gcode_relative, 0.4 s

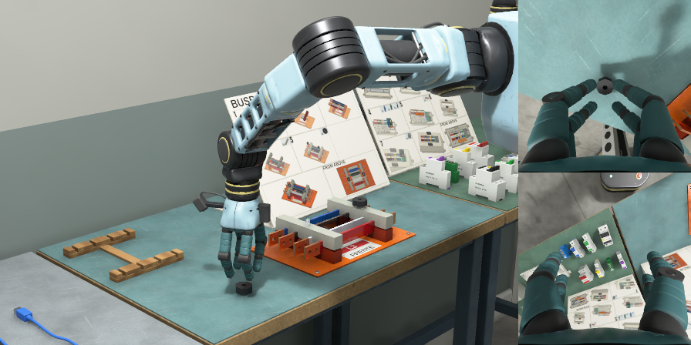R 519 -178 1139, 0 0 -100, 0 100 0, 112, tips 19 -66 131, 19 66 131, -19 66 131, -19 -66 131. L 213 548 902, 0 0 -100, 78 -63 0, 21, tips 19 19 131, 19 -19 131, -19 -19 131, -19 19 131. Base. Camera -1103 994 1511, 90 -32 -30, -34 -94 0

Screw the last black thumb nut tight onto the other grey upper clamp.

T2 G91 G1 X0.5 Y-1.0 Z-26.3 A0.2 B-0.6 C0.5 S23.2
T2 M100 (index) 0.0 -1.4 -0.1
